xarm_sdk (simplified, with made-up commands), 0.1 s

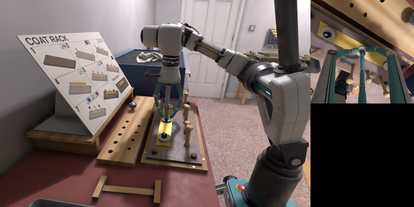R 507 37 43, 0 0 -100, -1 -100 0, 26, tips 0 -19 199, 17 10 199, -16 10 199. Base. Camera 485 605 362, 11 -90 -42, -99 -13 3
arm.set_servo_cartesian([506.5, 37.4, 43.4, -179.9, -0.1, -0.5])
arm.set_gripper_position(126)
arm.move_thumb(0.0, -19.0, 198.9)
arm.move_index(17.3, 10.2, 199.0)
arm.move_middle(-16.3, 10.0, 199.0)
base.move(0.0, 0.0, 0.0)

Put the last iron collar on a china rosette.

arm.set_gripper_position(140)
arm.move_thumb(0.0, -20.5, 199.9)
arm.move_index(17.9, 10.5, 200.0)
arm.move_middle(-18.2, 10.0, 198.9)
